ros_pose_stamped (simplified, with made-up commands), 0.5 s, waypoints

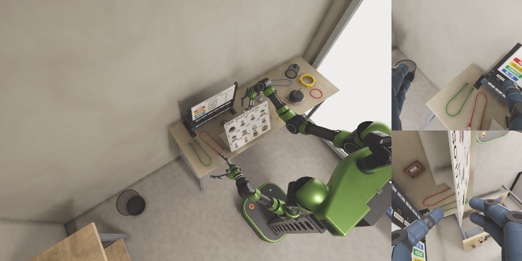R 735 -115 1175, -20 50 -84, -95 10 28, 36, tips 0 -27 145, 12 26 146, -12 26 146. L 488 368 1259, 85 36 -39, 48 -83 28, 126, tips 0 75 145, 12 -74 147, -12 -74 147. Base. Camera 223 665 2552, 38 -24 -89, -60 -80 -5
right_pose: {position: {x: 0.7349, y: -0.1149, z: 1.1753}, orientation: {x: -0.616, y: 0.736, z: 0.267, w: 0.090}}
right_gripper: {position: 0.0355}
right_thumb: {thumb_x: 0.0000, thumb_y: -0.0271, thumb_z: 0.1454}
right_index: {index_x: 0.0115, index_y: 0.0256, index_z: 0.1463}
right_middle: {middle_x: -0.0115, middle_y: 0.0256, middle_z: 0.1463}
left_pose: {position: {x: 0.4883, y: 0.3680, z: 1.2586}, orientation: {x: -0.782, y: -0.291, z: -0.551, w: 0.027}}
left_gripper: {position: 0.1261}
left_thumb: {thumb_x: 0.0000, thumb_y: 0.0752, thumb_z: 0.1454}
left_index: {index_x: 0.0115, index_y: -0.0741, index_z: 0.1465}
left_middle: {middle_x: -0.0115, middle_y: -0.0741, middle_z: 0.1465}
base: {forward: 0.0000, left: 0.0000, turn_left: 0.000}

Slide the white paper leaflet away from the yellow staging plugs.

right_pose: {position: {x: 0.6975, y: -0.1212, z: 1.1006}, orientation: {x: -0.619, y: 0.734, z: 0.267, w: 0.088}}
right_gripper: {position: 0.0356}
right_thumb: {thumb_x: 0.0000, thumb_y: -0.0273, thumb_z: 0.1454}
right_index: {index_x: 0.0115, index_y: 0.0259, index_z: 0.1464}
right_middle: {middle_x: -0.0115, middle_y: 0.0259, middle_z: 0.1464}
left_pose: {position: {x: 0.4882, y: 0.3680, z: 1.2586}, orientation: {x: -0.782, y: -0.291, z: -0.551, w: 0.027}}
base: {forward: -0.0001, left: -0.0002, turn_left: 0.000}
